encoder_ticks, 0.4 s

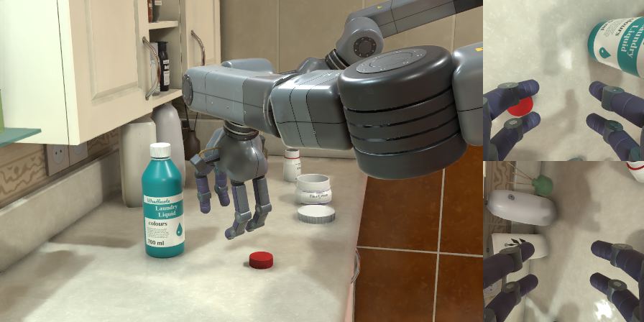R joints 51 114 -69 108 -101 26 10, 570 -620 1082, 70 -21 -68, -71 -9 -70, 67, tips 22 -43 176, 22 43 176, -22 43 176, -22 -43 176. L joints 74 3 -83 63 -106 66 13, 641 -246 972, 18 -32 -93, 66 -66 36, 59, tips 22 39 176, 22 -39 176, -22 -39 176, -22 39 176. Torso joints 724. Camera 498 814 1340, 11 -96 -24, -99 -11 -1
2631,3343,1265,3282,899,2348,2166,67,22,-43,176,22,43,176,-22,43,176,-22,-43,176,2891,2086,1101,2770,841,2801,2197,59,22,39,176,22,-39,176,-22,-39,176,-22,39,176,724

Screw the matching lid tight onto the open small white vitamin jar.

2594,3403,1162,3258,946,2109,1846,67,22,-43,176,22,42,176,-22,43,176,-22,-43,176,2906,2034,1100,2723,842,2883,2413,60,22,40,175,22,-39,176,-22,-39,176,-22,40,176,724
